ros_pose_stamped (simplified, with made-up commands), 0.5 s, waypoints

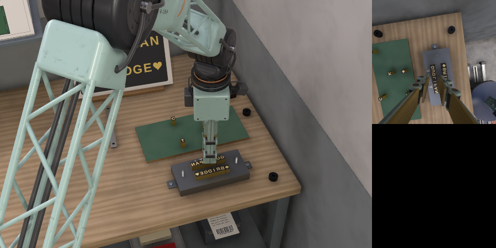R 796 140 76, 1 0 -100, -80 -60 0, 27. Base. Camera 30 -366 1077, 57 43 -70, 59 -81 -1
pose: {position: {x: 0.7958, y: 0.1404, z: 0.0759}, orientation: {x: -0.894, y: 0.447, z: -0.003, w: 0.001}}
gripper: {position: 0.0269}
base: {forward: 0.0000, left: 0.0000, turn_left: 0.000}

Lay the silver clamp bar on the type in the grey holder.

pose: {position: {x: 0.7628, y: 0.2602, z: 0.0758}, orientation: {x: -0.725, y: 0.688, z: 0.001, w: 0.000}}
base: {forward: 0.0000, left: 0.0001, turn_left: 0.000}
